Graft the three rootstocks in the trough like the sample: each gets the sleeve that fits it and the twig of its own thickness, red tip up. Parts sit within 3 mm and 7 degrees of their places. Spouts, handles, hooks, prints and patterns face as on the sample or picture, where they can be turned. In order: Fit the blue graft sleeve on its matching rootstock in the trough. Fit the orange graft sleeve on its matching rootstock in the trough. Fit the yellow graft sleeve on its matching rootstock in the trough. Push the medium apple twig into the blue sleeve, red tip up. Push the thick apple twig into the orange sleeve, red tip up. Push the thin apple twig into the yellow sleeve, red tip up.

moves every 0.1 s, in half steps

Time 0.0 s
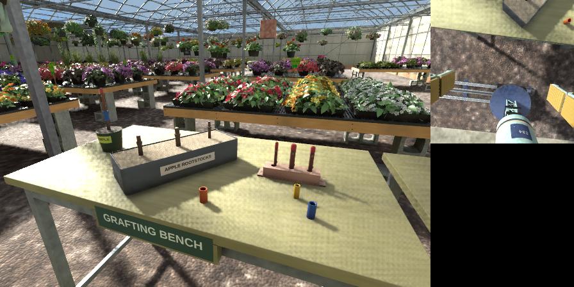C521 R402490354500600500592500461176e394342254

R500500500500500500460
R516498501500500500460
R541496501500500500460
R568510503500500500460
R589530504500500500460
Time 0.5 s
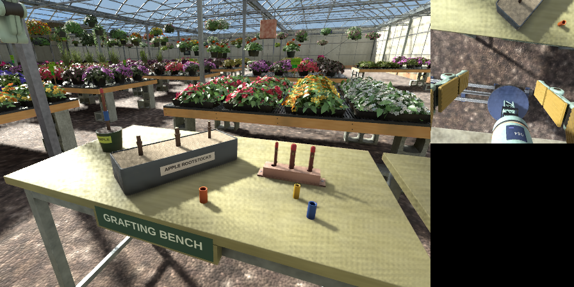C521 R412491354499600500592501461127e397342255

R600546507500500500460
R603552507500500497460
R600554507501500496460
R599556505501500496460
R600554504500500494463
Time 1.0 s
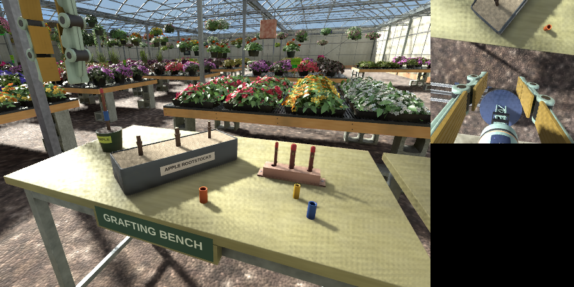C521 R439505356498600500592502461055e409347267

R600554507
R600554507
R600554507
R599554505
R600556507
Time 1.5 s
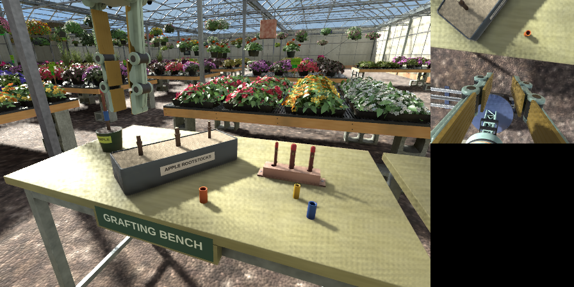C521 R466520357498600500592502462040e425354280

R600554507
R600554507
R600554507
R602556505
R600554507
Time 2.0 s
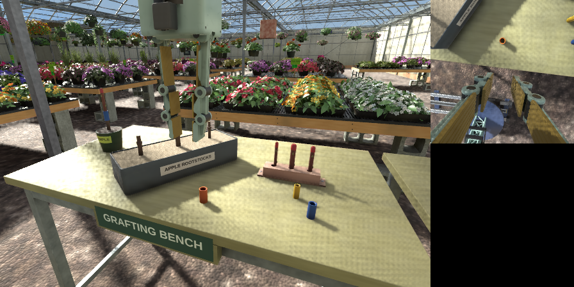C521 R493534359498600499592501461040e444365290

R600554507
R600554507501500496500
R602554505
R600556507
R600556507
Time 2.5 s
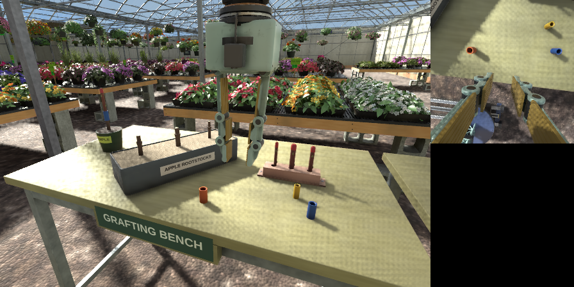C521 R520548360498600499592502461040e464380297

R600554507
R602554508
R602556508
R602556508
R598556507
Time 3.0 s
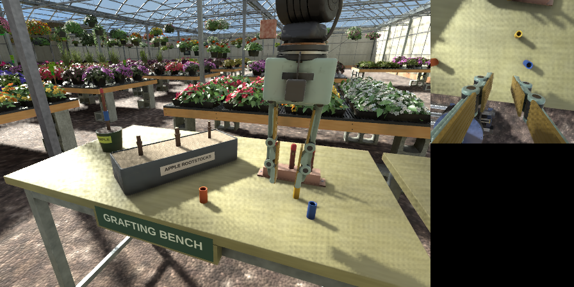C521 R546563362498600499592502461040e483398302

R595558507
R576554505
R552544504
R527526504
hold
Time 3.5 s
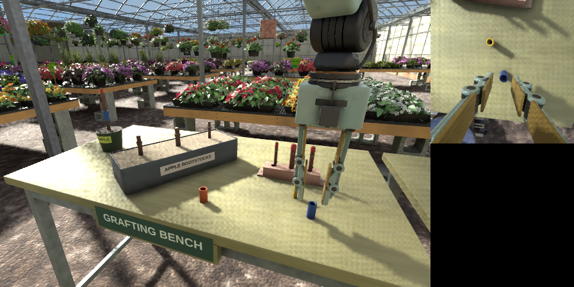C521 R561574363498600500592501461040e495412304

R501502501
hold
hold
R501510501
R503522503
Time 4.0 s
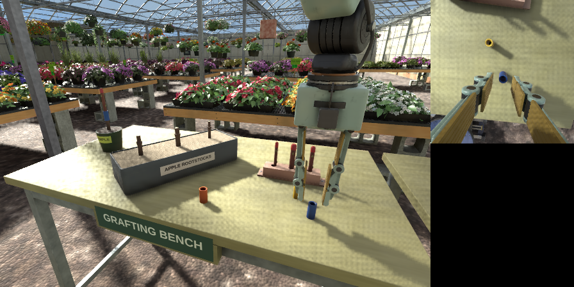C521 R562575363500600500592500461040e495412304

R504536501
R503542500
R501536499
R500528500
R500512500
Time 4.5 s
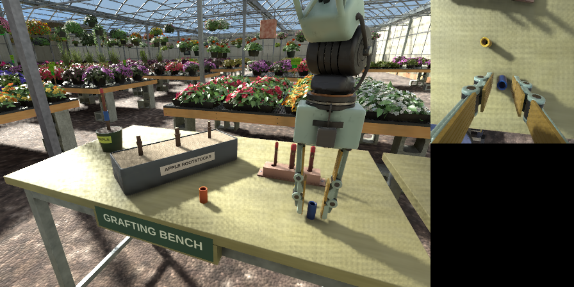C521 R562584363500600500592500461040e497418306

hold
R500502500
hold
hold
R500502500
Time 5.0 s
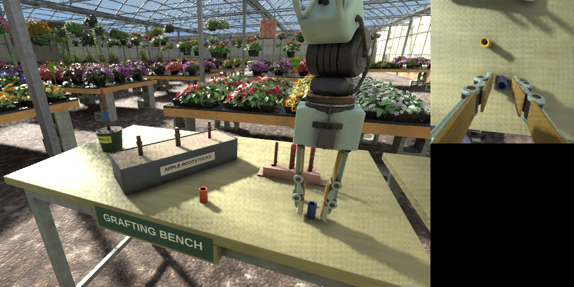C521 R562584363500600500592500461040e498418307

R499504501
R499506501
hold
hold
hold
R500500500500500500460
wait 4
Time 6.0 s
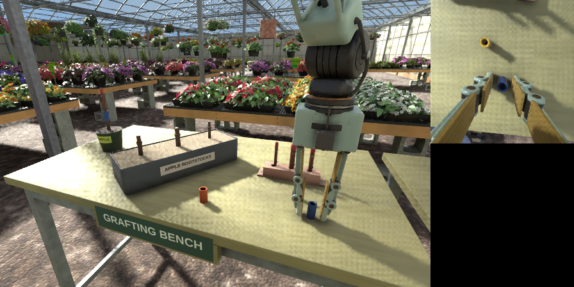C521 R562585363500600500592500461040e498419307

hold
hold
hold
R500496500
R500484500
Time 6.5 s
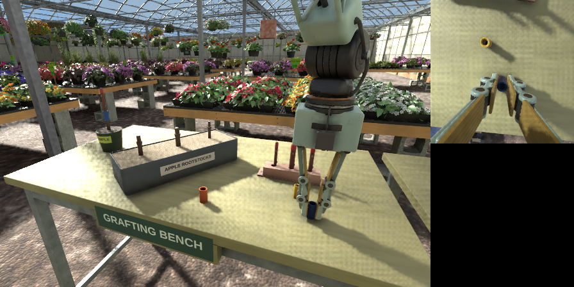C521 R562585363500600500592500461018e498419307

R494466503
R468446516
R438438528
R415442537
R407452540
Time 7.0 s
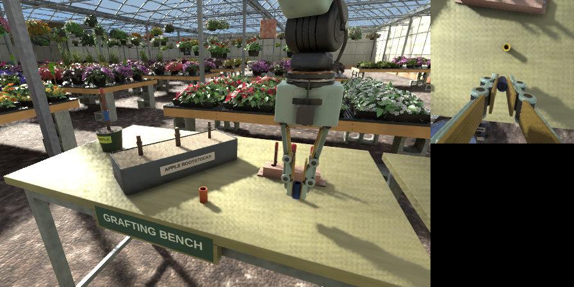C521 R550572368501600501592499461018e487407307

R404460543
R403462544
R404462545
R403462544
R403462544
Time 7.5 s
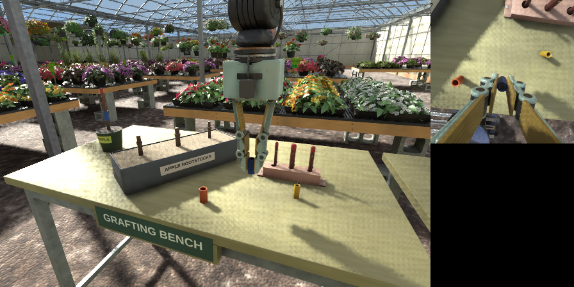C521 R524561380502600500592499461018e469396312

R403464544
R403462544
R403462544
R403462544
R404464546
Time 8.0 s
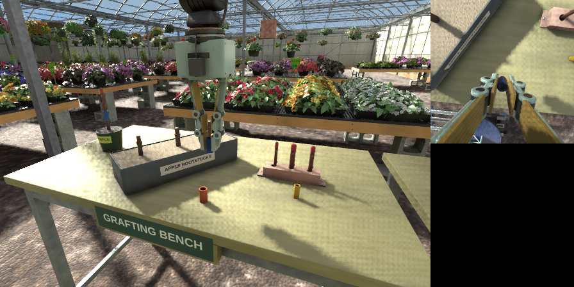C521 R498551391501600500592499461018e452388316

R404462546
R403462544
R403462544
R403462544
R403462544
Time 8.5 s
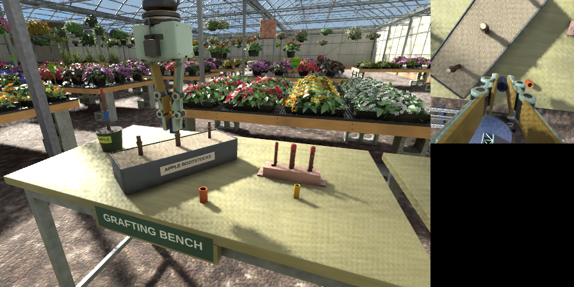C521 R472541403501600500592499461018e435382318

R403466544
R404468543
R411472541
R432486531
R456500521
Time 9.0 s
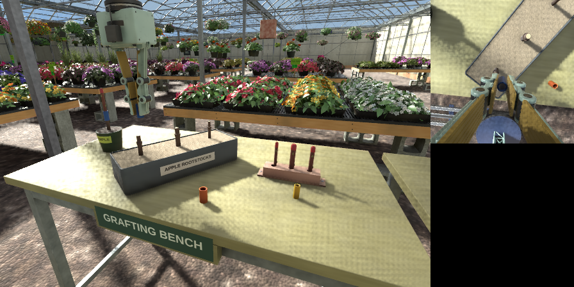C521 R448533414502600499592498461018e421381321

R480504511
hold
hold
hold
R500518497
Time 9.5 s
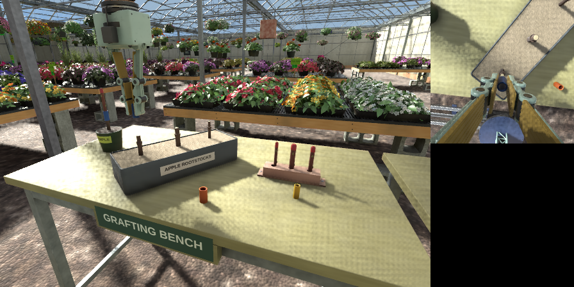C521 R446534415500600500592500461018e420381322

R499538496
R500552497
R500550494
R500542497
R499530499
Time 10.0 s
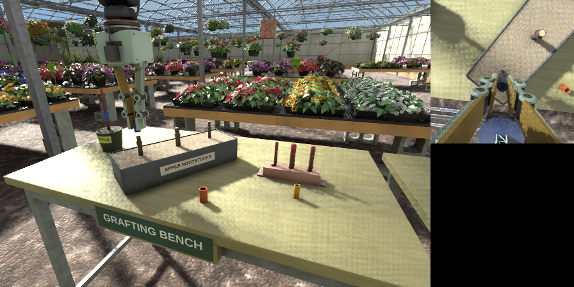C521 R446545414500600500592500461018e422386326

R500522500
R500522500
R500522500
R500520500
R501520499
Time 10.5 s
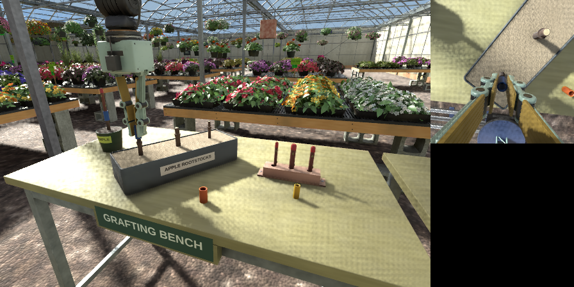C521 R446550414500600500592500461018e422388328

R501522499
R500520500
R500518500
R500516500
R501518499
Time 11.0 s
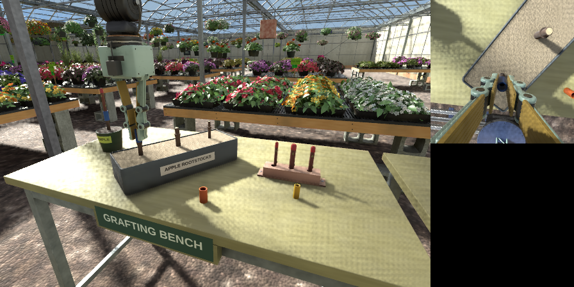C521 R446553414500600500592500461018e423389330

hold
R500516497
hold
hold
R500508500
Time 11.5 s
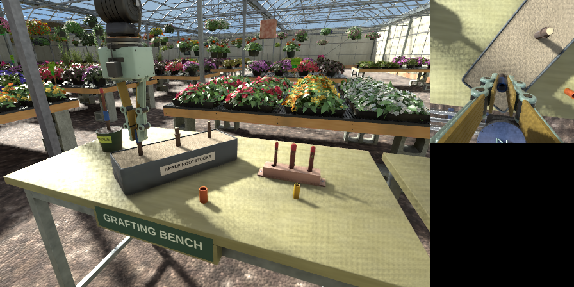C521 R446554414500600501592500461018e423389330

R500504500
R500500500
R500498500
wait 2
R500498500500500500522
R500500500
hold
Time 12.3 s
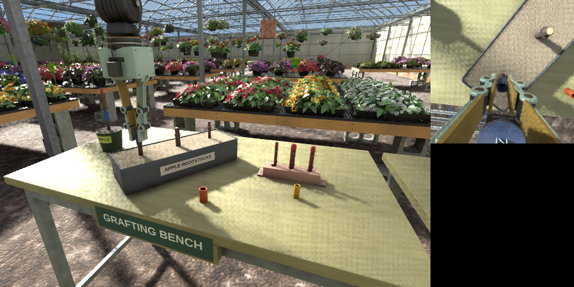C521 R446554414500600500592500461026e423390330

hold
hold
hold
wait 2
R500478500
R501454499
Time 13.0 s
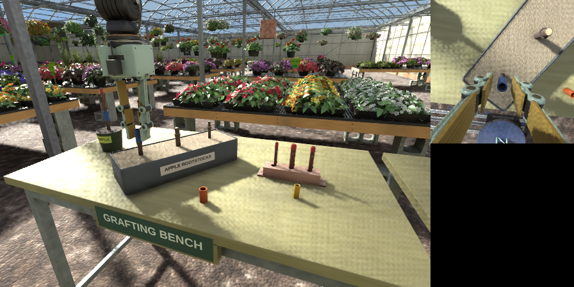C521 R446551414500600500592500461040e422389329

R508428494
R521422487
R545446472
R566482456
R578524450
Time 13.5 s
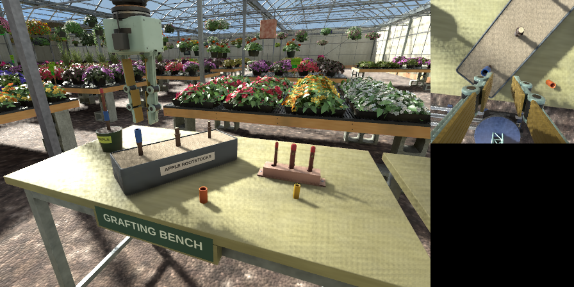C521 R457538407500600501592500461040e426380320

R576546449
R573558452
R572560453
R572558453
R572560453
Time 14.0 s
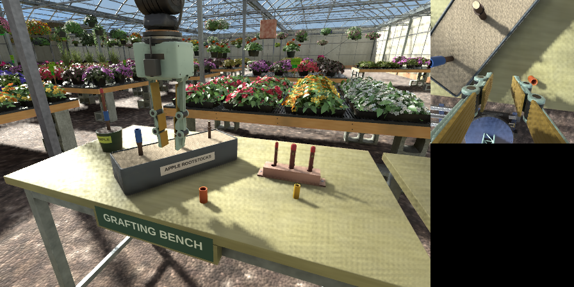C521 R476554394499600500592501461040e440385319

R572560453
R569560453
R566562456
R559558460
R544546470
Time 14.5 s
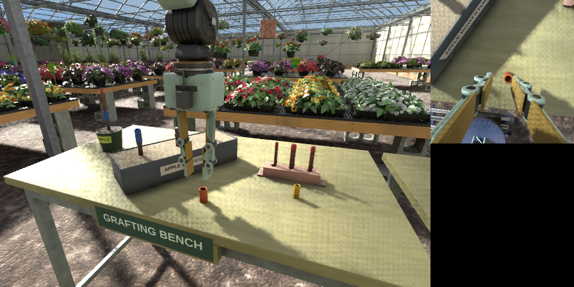C521 R494570383499600500592501461040e455393319

R525534483
R510518493
hold
hold
hold
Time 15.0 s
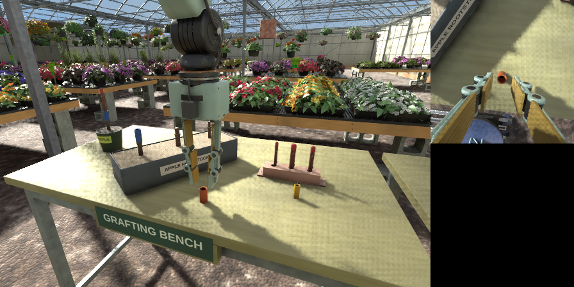C521 R496573381500600500592500462040e458395320

R499516499
R497534500
R499548501
R499546501
R500538500
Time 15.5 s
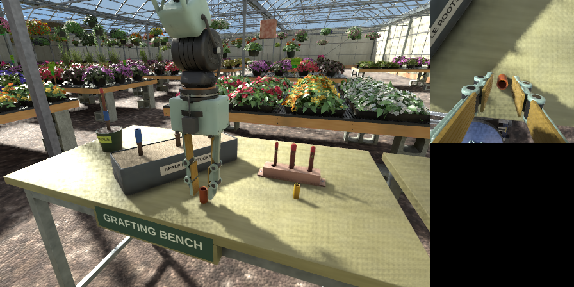C521 R496583381500600500592500461040e460401324

R500526500
R500512500
hold
hold
R500500500500500500460
hold
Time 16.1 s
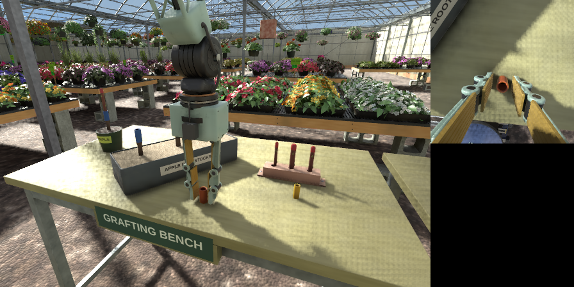C521 R496585381500600500592500461040e461403325

hold
hold
hold
hold
R500498500
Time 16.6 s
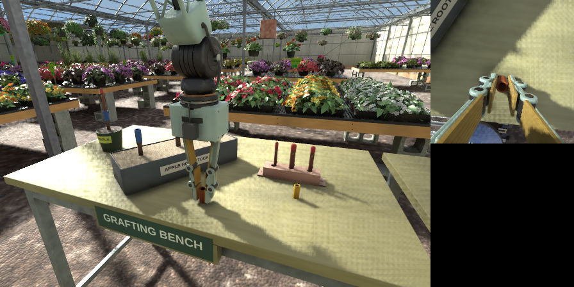C521 R496585381500600500592500461021e461403325

R500484500
R499466504
R490440521
R480424545
R472418562
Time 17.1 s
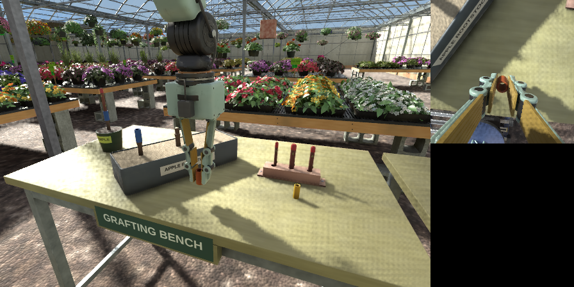C521 R493571388500600500592500461021e456397322

R468426572
R465430578
R463430579
R465432581
R463432582
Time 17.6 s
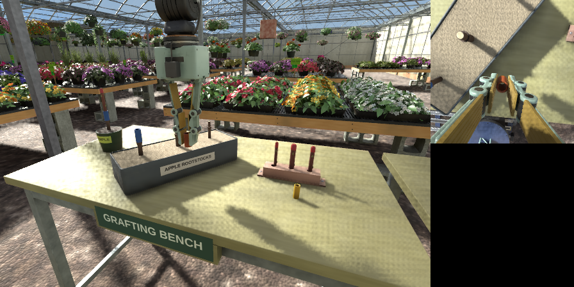C521 R483552408500600499592499461021e445394325

R463432582
R463432579
R465436581
R465444575
R473462561
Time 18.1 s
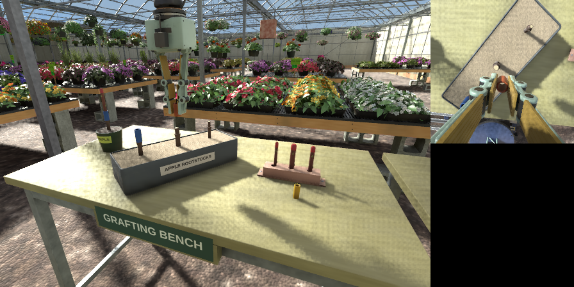C521 R474535429500600499592499461021e437396331

R482482544
R492496523
hold
R500500500
hold
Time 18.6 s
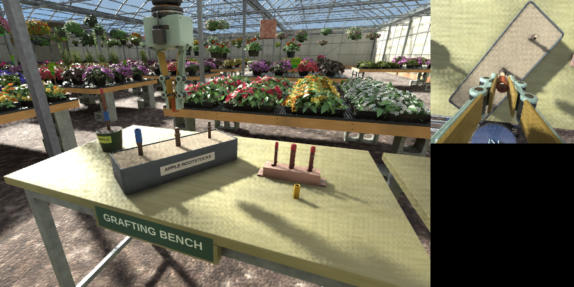C521 R472534433500600500592500461021e435398333

R500504500
R501520499
R501536499
R501550499
R501550499
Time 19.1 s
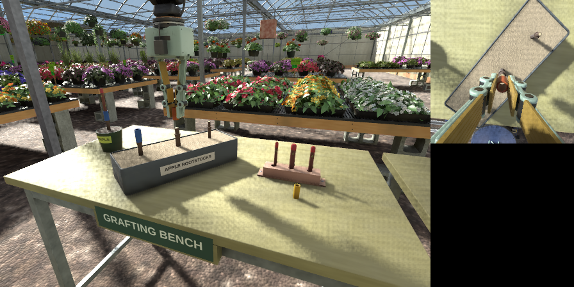C521 R472542432500600499592500461021e436401335

R500542500
R500528500
R499524499
R500522500
R500522500
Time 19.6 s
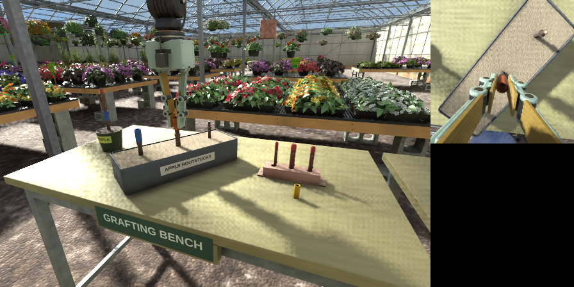C521 R472549433500600500592500461021e437404337

R500520500
R500522500
R500524500
R500526500
R500526500
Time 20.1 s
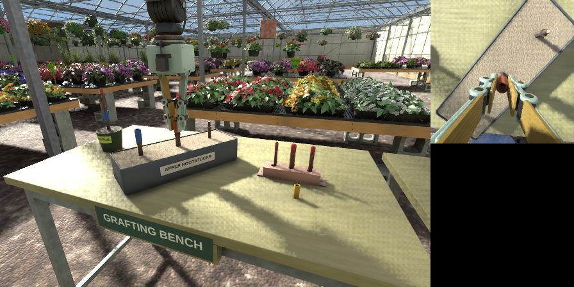C521 R472552433500600500592500461021e437405338

R500524500
R500520500
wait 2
R500510500
R500504500
R500500500
R500498500
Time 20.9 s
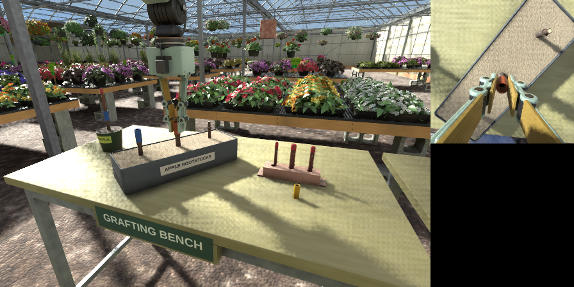C521 R472553433500600500592500461021e438406339

hold
hold
R500498500500500500519
R500500500
hold
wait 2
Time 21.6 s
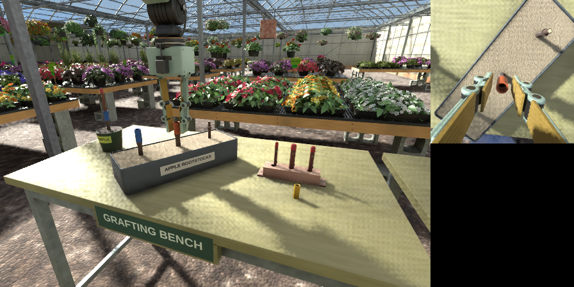C521 R472553433500600500592500461040e438406339

hold
R500478500
R501454499
R508426494
R523416489
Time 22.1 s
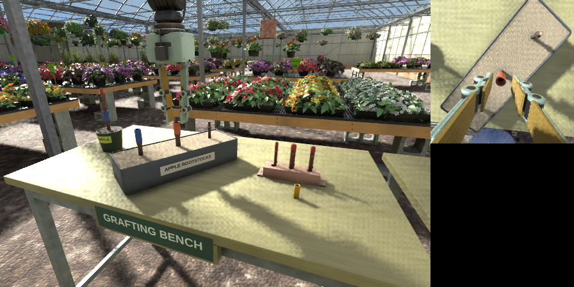C521 R474542432500600501592500461040e437401336

R549432473
R573462460
R586502453
R589524450
R589538450
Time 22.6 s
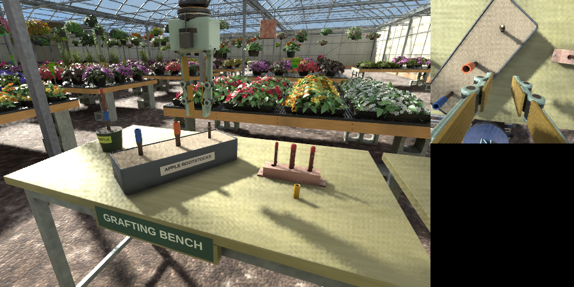C521 R494538421499600501592501462040e446397328

R588542452
R586542453
R588540452
R588542452
R586540453
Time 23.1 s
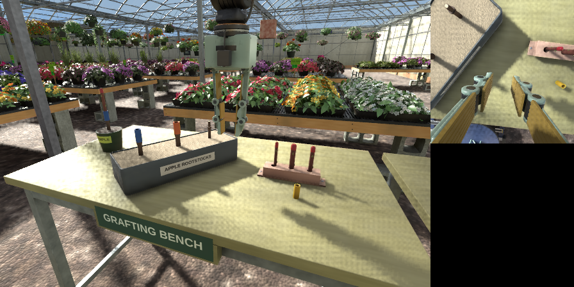C521 R517549408499600500592501462040e462402324

R586542453
R588542452
R588540452
R586542453
R586542453
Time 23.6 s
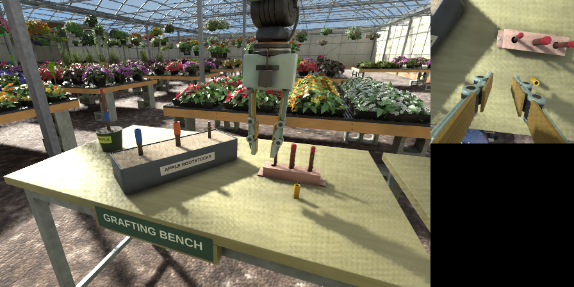C521 R541560395499600500592501462040e477410319

R585542452
R583544453
R575544459
R555540470
R534530483
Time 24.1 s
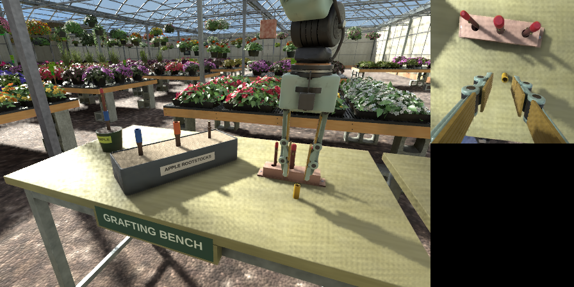C521 R560571385499600500592501461040e491420315

R514518491
hold
hold
hold
R497518500
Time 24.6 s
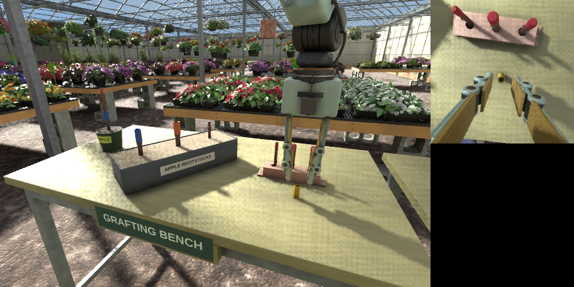C521 R561573384500600500592500462040e492421315

R497534500
R497548500
R497548500
R497540500
R499526501
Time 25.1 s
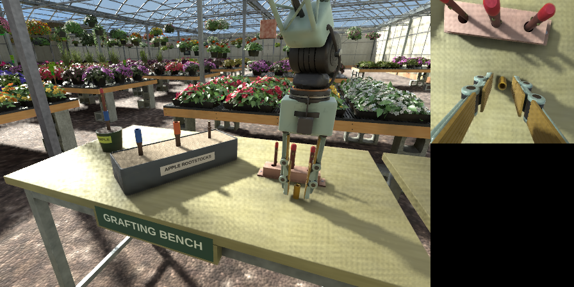C521 R560585384500600500592500461040e494427317

R500510500
hold
hold
hold
R500500500500500500460
hold
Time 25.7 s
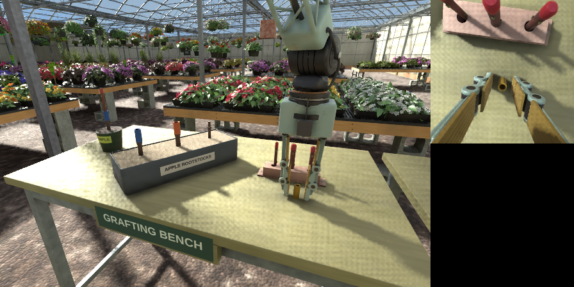C521 R560585384500600500592500461040e494428318

hold
hold
hold
hold
R500492500
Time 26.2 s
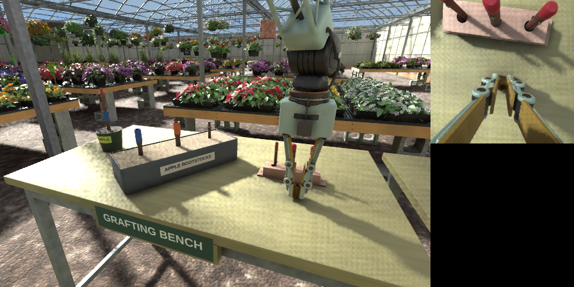C521 R560585384500600500592500461015e494428318

R500476500
R492456511
R472440531
R455436551
R445440561
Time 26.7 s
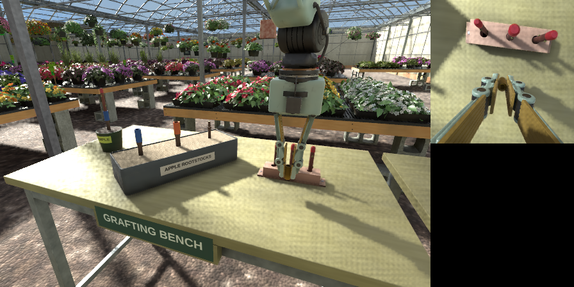C521 R553572391501600500592500461015e488421318

R442448567
R438452568
R437456569
R438454568
R438452568
